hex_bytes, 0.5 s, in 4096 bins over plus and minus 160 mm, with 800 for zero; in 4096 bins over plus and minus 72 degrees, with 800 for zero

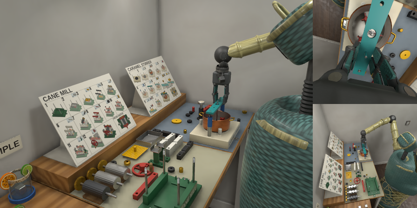R 319 452 1286, -1 100 -1, -87 0 49, 35. Base. Camera 632, -1 34 94, 100 3 0

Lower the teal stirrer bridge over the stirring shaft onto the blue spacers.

7F58008A8800800800C4B800800800
